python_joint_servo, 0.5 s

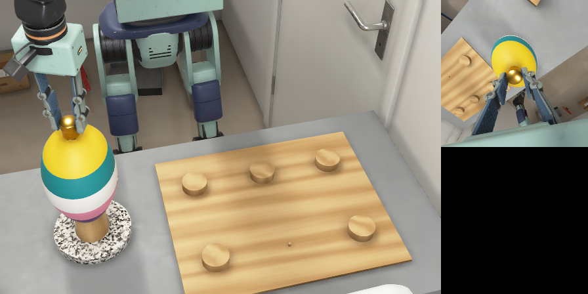R joints 0 53 -55 55 41 89 -18, 603 -240 323, -1 1 -100, -41 -91 -1, 32. Torso joints 430. Base. Camera 1441 -178 1065, -68 17 -71, 24 97 0
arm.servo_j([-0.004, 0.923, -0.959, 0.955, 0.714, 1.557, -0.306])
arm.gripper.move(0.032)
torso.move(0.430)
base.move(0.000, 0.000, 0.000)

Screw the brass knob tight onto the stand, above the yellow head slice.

arm.servo_j([-0.051, 0.988, -1.120, 0.947, 0.837, 1.604, 0.713])
arm.gripper.move(0.000)
